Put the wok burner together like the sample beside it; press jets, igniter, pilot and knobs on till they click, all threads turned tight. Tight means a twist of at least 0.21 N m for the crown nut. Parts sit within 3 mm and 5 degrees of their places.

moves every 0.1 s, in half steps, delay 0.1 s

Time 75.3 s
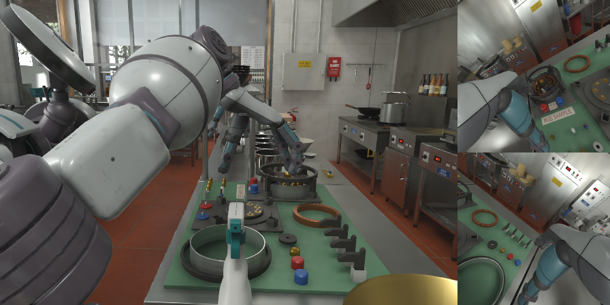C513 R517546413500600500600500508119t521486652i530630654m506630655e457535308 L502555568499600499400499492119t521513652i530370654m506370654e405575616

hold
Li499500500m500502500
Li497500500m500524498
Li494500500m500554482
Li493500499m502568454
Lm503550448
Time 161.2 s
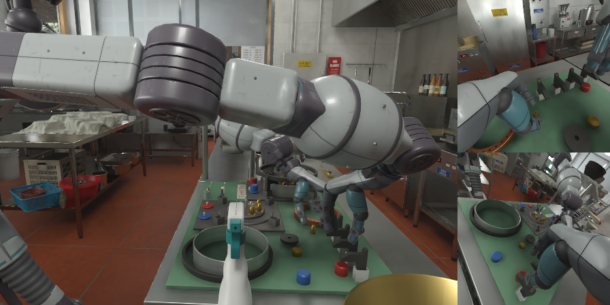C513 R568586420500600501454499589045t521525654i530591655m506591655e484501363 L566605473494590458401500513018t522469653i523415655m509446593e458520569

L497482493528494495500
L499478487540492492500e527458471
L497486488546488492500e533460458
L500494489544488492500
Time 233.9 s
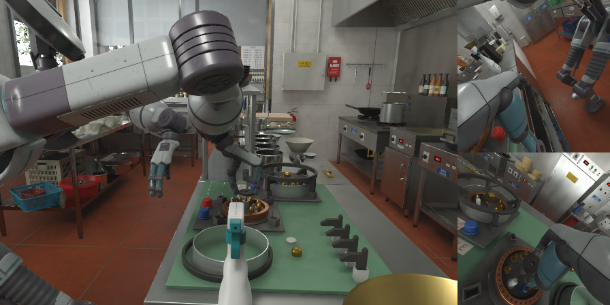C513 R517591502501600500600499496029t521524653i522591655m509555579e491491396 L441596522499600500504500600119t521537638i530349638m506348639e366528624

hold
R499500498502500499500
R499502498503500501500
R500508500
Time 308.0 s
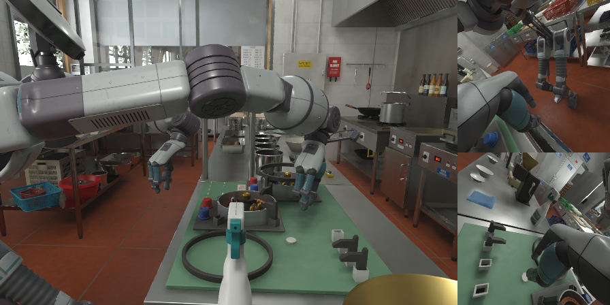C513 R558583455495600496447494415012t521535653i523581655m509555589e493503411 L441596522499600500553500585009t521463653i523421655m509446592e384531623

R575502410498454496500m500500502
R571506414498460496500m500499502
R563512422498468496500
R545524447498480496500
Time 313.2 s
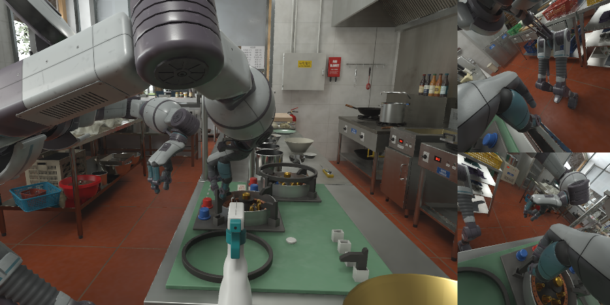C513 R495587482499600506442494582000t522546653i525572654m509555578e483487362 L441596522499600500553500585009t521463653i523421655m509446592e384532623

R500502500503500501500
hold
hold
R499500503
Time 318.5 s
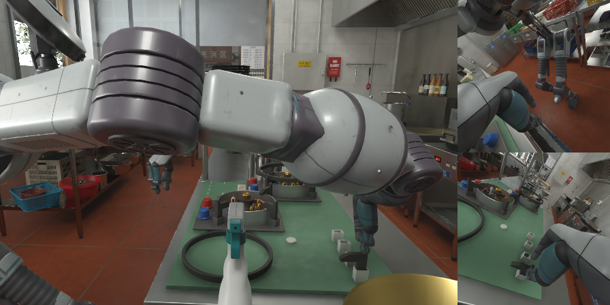C513 R578590414502600507518493598012t522535653i523581655m509555593e478507339 L442596522499600500553500585009t521463653i523421655m509446592e384532623

hold
R503522501
R503542501499502503500t500504500i500497500
R501546502i500496500
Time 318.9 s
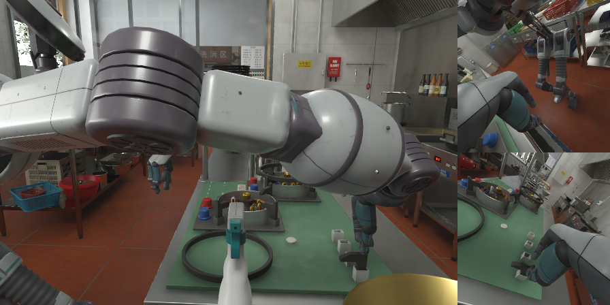C513 R578591414503600506518493598012t522535653i523581655m509555593e478507339 L441596522499600500553500585009t521463653i523421655m509446592e384532623

R501532502500500500500t500504500
Rt500504500i501496500
R500502500i501496500
Rt499503500i500496500
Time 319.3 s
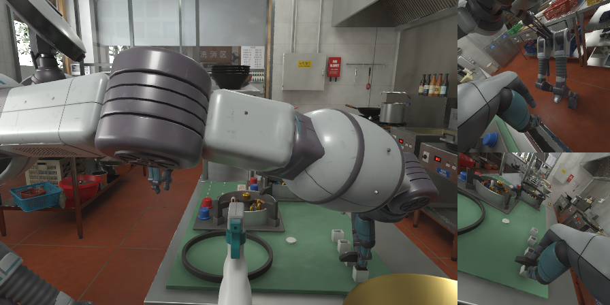C513 R578598414501600506519494598006t522540653i524577655m509555593e480511340 L441596522499600500553500585009t521463653i523421655m509446592e384532623

R500502500t499503500i500496500
Rt500504500i500496500
Rt500499500i500496500
Rt501502499
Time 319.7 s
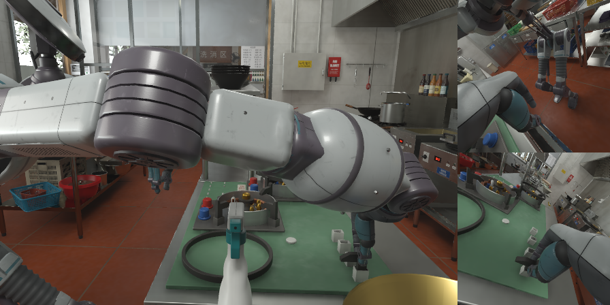C513 R578598414502600506519494598001t521543653i524573655m509555593e480511340 L441596522499600500553500585009t521463653i523421655m509446592e384532623

Rt501509497i501491497m500500497
Rt502517495i503486495m500499496
R500498500t502518495i503485494
R500490500t502518494i503485494m500500496
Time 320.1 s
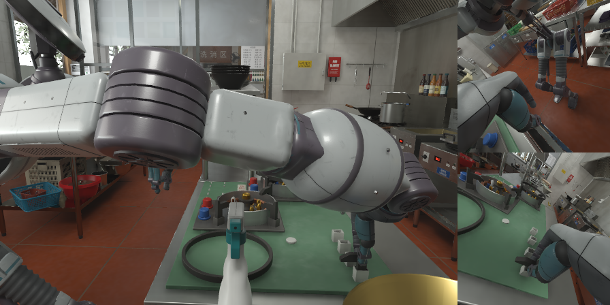C513 R578598414502600506519494598000t521543653i524570655m509554591e480511340 L441596522499600500553500585009t521463653i523421655m509446592e384532623

R500470500i502484494m500500496
R498448501500498500500t502516495m500500496e494466500
R498428505500492500500m500500496
R492414512500484500500
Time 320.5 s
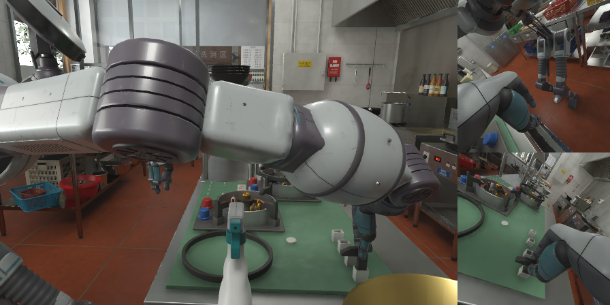C513 R578593414502600506518494598000t521545653i524571655m509554586e479508340 L442596522499600500553500585009t521463653i523421655m509446592e384532623

R475412534500472500500m500500496
R455418560498462501500
R438444584499452503500m500500496
R427474602499446503500
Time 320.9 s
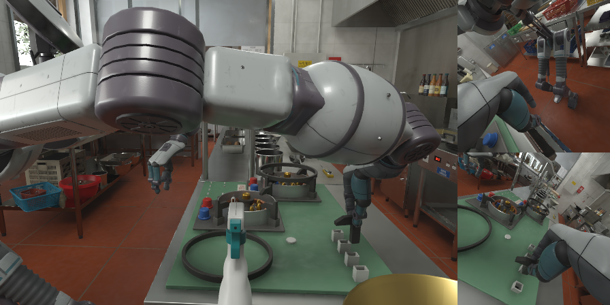C513 R573575421501600506500494600000t521545653i524571655m509554582e479500343 L441596522499600500553500585009t521463653i523421655m509446592e384532623

R424494605499442503500
R426500604499440503500m500502499e529500570
R427500602501440502500e532502578
R428500599499438503500e528502584
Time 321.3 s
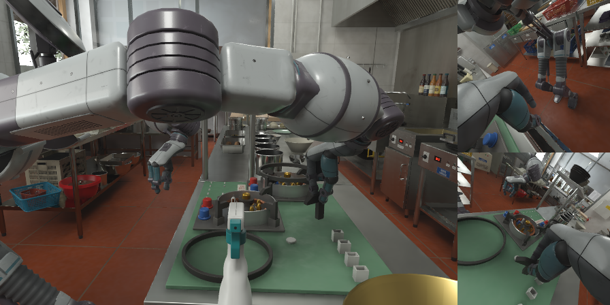C513 R558572442498600505460495591000t521545653i524571655m509555579e484499354 L441596522499600500553500585009t521463653i523421655m509446592e384532623

R430500596499438503500e529504592
R431502594499438503500e527504597
R432500593499438503500e521504597
R432498593499438503500e517502603
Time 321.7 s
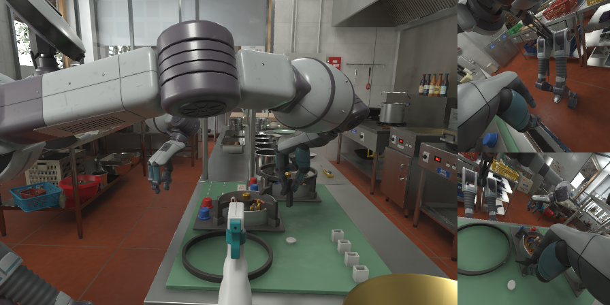C513 R543572463495600503424495565000t521545653i524571655m509556579e490499372 L441596522499600500553500585009t521463653i523421655m509446592e384532623

R432500593499440503500
R432500593498440501500
R431500596498440501500
R428500597498440501500
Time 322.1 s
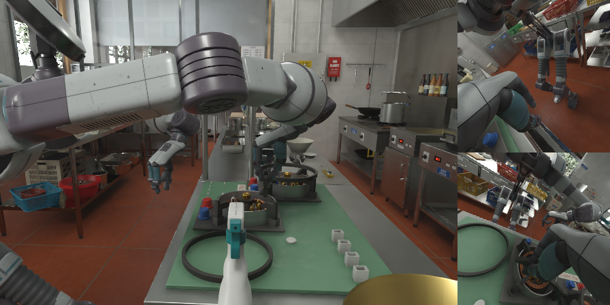C513 R528572482494600500403494525000t521545653i524571655m509556579e493500394 L441596522499600500553500585009t521463653i523421655m509446592e384532623

R425498601498440501500e490500623
R424498603498440501500e485512621
R423502606497444499500e488548613 Le498500501
R424512603499448498500e487576605 Le498502501
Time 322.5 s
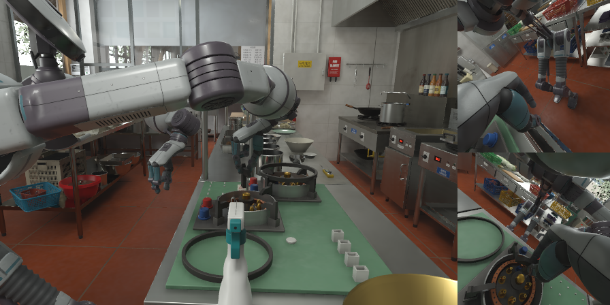C513 R513572503494600496402494481000t521545653i524571655m509556579e492501419 L441596522499600500553500585009t521463653i523421655m509446592e384532623

R435538590500456500500e482568596
R447560572500464500500e478550587
R468566543499474498500
R484556518499484498500
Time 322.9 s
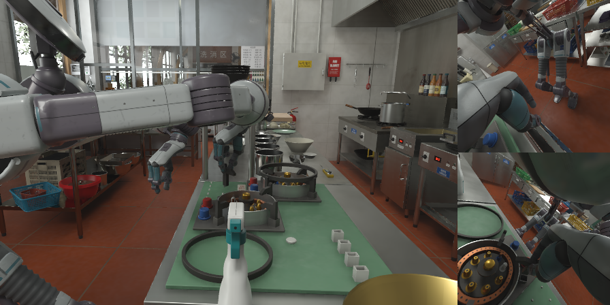C513 R499579523496600494414493449000t521545653i524571655m509556579e488515440 L441596522499600500553500585009t521463653i523421655m509446592e384532623

R496532502500494500500
hold
hold
hold
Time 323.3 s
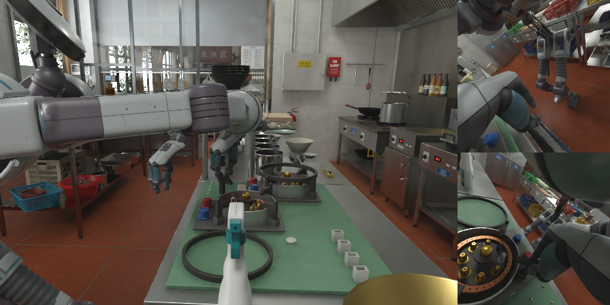C513 R497587525497600493418493443000t521545653i524571655m509556579e487519444 L441596522499600500553500585009t521463653i523421655m509446592e384532623

R500500500
hold
R499500498
R497502497
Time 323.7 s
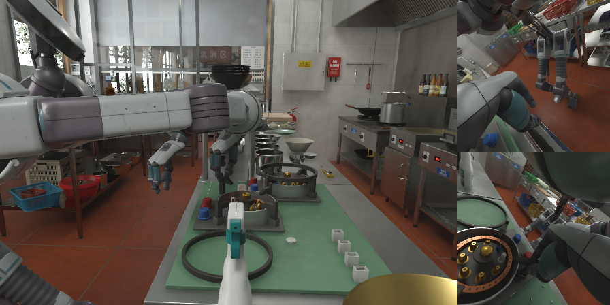C513 R497587525497600493418493443000t521545653i524571655m509556579e487519444 L441596522499600500553500585009t521463653i523421655m509446592e384532623

R497504497
R499508498
R500510500
R500512500e501516497
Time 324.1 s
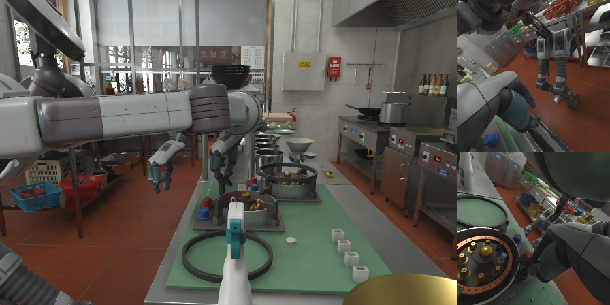C513 R496588524497600493418494443000t521545653i524571655m509556579e487520444 L441596522499600500553500585009t521463653i523421655m509446592e384532623

R500510500e502520499
R500510500e501516497
R498510501e500514496
R498510501e500514500
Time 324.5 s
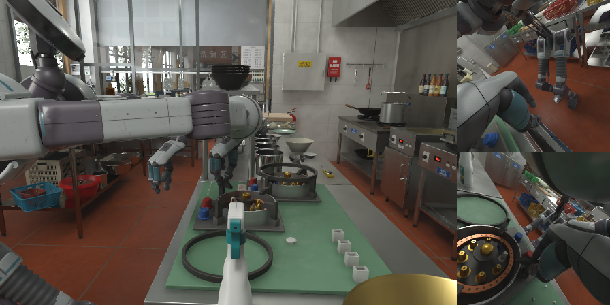C513 R496591524497600493418493443000t521545653i524571655m509556579e487523443 L441596522499600500553500585009t521463653i523421655m509446592e384532623

R500510500e500512500
R500510500e499508498
R500510500e499508498
R500510500
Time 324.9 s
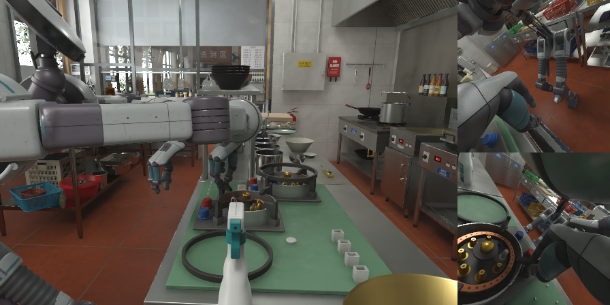C513 R496593524497600493418493443000t521545653i524571655m509556579e487526443 L441596522499600500553500585009t521463653i523421655m509446592e384532623

R500512500
R500510500
R500506500
hold
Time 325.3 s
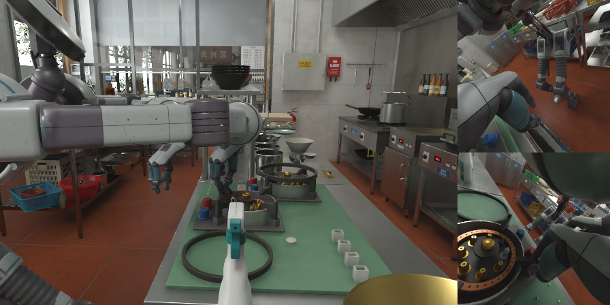C513 R496595524497600493418493443000t521545653i524571655m509556579e487527444 L441596522499600500553500585009t521463653i523421655m509446592e384532623

R500498500
hold
hold
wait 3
R500502500t502510497i502490496
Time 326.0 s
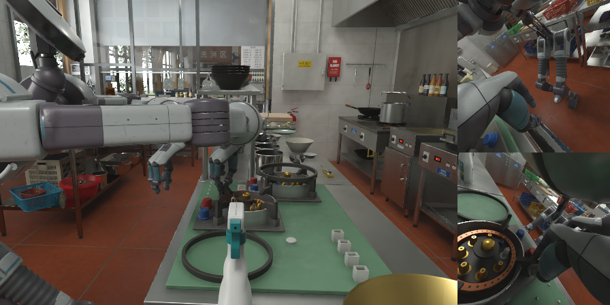C513 R496595524497600493418494443000t521545653i524571655m509556579e487527443 L441596522499600500553500585009t521463653i523421655m509446592e384532623

R500500500t500502500i500498500
R500480500t500499500i500501500
R500460500502498499500
R506446489502494499500t500499499i500500499
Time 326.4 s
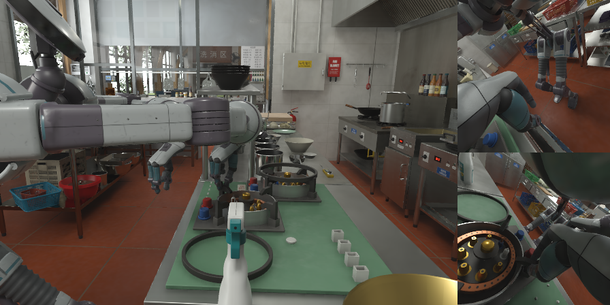C513 R497593524497600493418494443001t521543653i524573655m509556579e487527443 L441596522499600500553500585009t521463653i523421655m509446592e384532623

R514448472500488500500t500499500i500501500
R532464441500476500500t500495500i499505500m500498504e512450460
R548484413502464499500t500492500i499509500m500499504e516436439
R556492399502452499500i499508500m500499509e515436433
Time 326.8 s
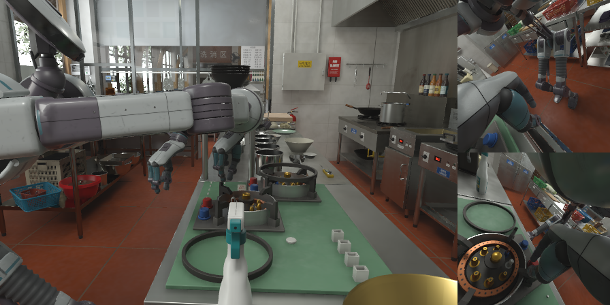C513 R501584516498600494426495433004t521541653i524575655m509555581e489519438 L441596523499600500553501585009t521463653i523421655m509446592e384532623

R554496400502446499500t500495500m500500505e512446430
R550498406502444499500m500497506e509450429
R549496410502444499500m500499505e501430435
R548498411500444500500e491414443
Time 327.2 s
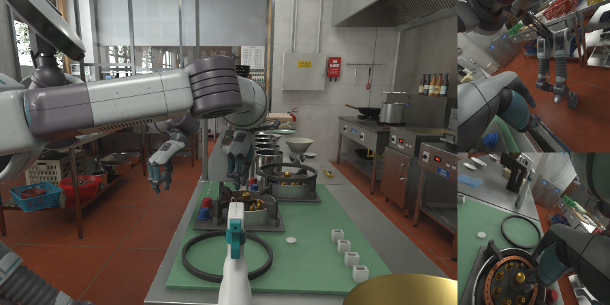C513 R513583495501600496458497409012t521535653i523581655m509553588e492506422 L441596522499600500553500585009t521463653i523421655m509446592e384532623

R546496412500444500500e490424435
R546496412502444499500m500501502e495450420
R549496410503444501500e497466408
R553498404503444501500e495474398
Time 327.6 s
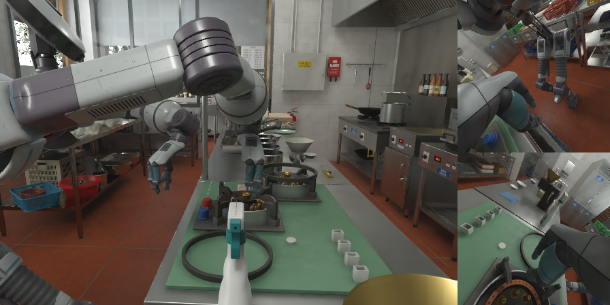C513 R523582476501600498498498400013t521534653i523581655m509554592e491492407 L441596523499600500553501585009t521463653i523421655m509446592e384532623

R554498402502446499500e490476392
R553498402502452499500e485480391
R549496410503458501500e482484399
R541498427502470499500
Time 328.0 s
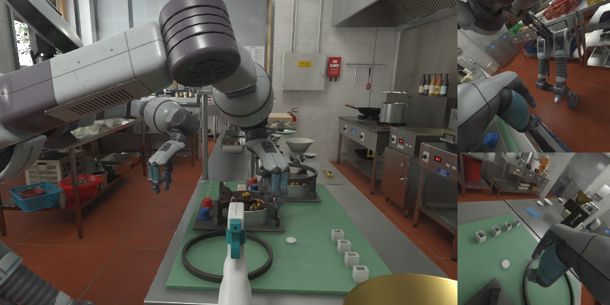C513 R534582455500600500535499406013t521534653i523581655m509554592e489487385 L441596522499600500553501585009t521463653i523421655m509446592e384532623

R529500449500482500500
R515500474
R506500493499498498500
hold
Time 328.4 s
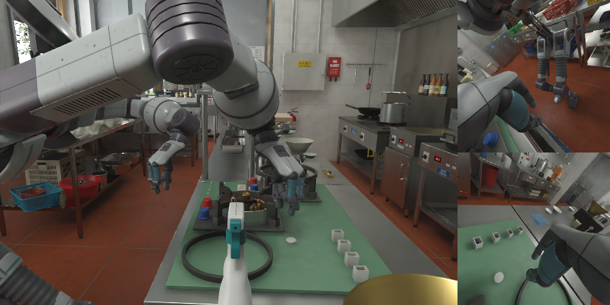C513 R539582446500600500546500411013t521534653i523581655m509554592e486486372 L441596522499600500553500585009t521463653i523421655m509446592e384532623

hold
hold
hold
R500502500e501496502 L500502500e500496500
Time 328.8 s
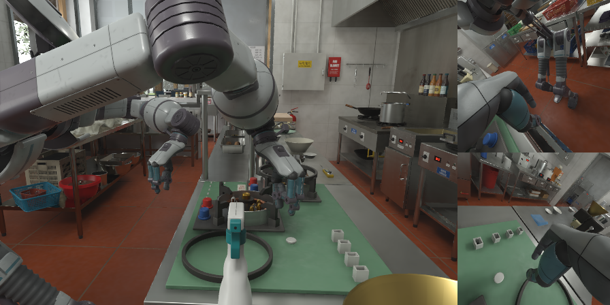C513 R539582446501600500546499411013t521534653i523581655m509554592e486486372 L441596522499600500553500585009t521463653i523421655m509446592e384532623

Re502492504 Le502488499
Re502488504 Le502482499
R500504500e502488506 L500502500e502480499
Re503486507 Le502476499
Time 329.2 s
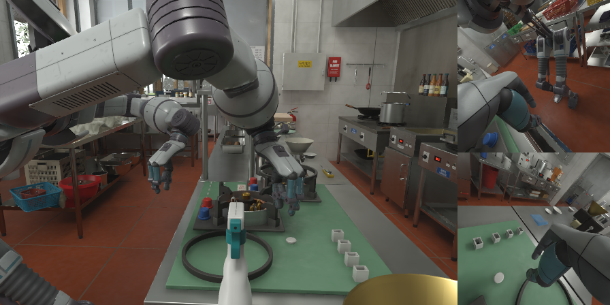C513 R539582446501600500546499411013t521534653i523581655m509554592e486484373 L441596522499600500553500585009t521463653i523421655m509446592e384530623

Re503482507 Le503472497
Re501480508 Le503470497
Re502480510 Le503470497
R498504501e500480511 Le505468496
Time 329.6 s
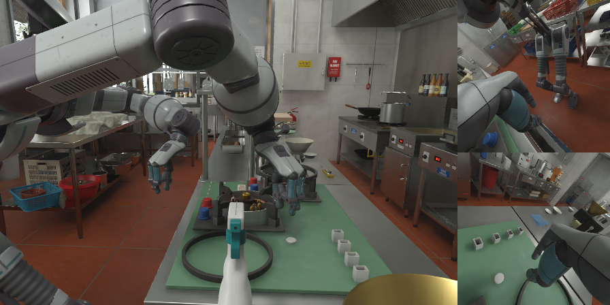C513 R539582446501600500546499411013t521534653i523581655m509554592e486480375 L441597522499600500553501585009t521463653i523421655m509446592e385524622

Re500480511 Le505468496
Re500482511 Le505468496
Re498478512 Le505466496
Re496478512 Le505468496
